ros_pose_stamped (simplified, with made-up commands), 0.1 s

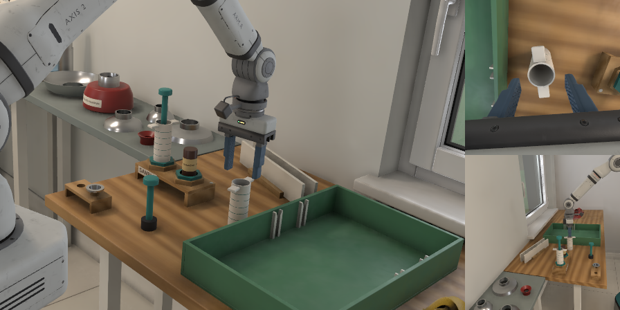R 659 -126 137, 0 0 -100, 6 100 0, 58. Camera -458 -668 639, 83 42 -36, 48 -87 9
pose: {position: {x: 0.6588, y: -0.1256, z: 0.1368}, orientation: {x: -0.032, y: -0.999, z: -0.002, w: 0.000}}
gripper: {position: 0.0582}

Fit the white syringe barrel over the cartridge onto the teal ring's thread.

pose: {position: {x: 0.6588, y: -0.1254, z: 0.1339}, orientation: {x: -0.031, y: -1.000, z: -0.001, w: 0.000}}
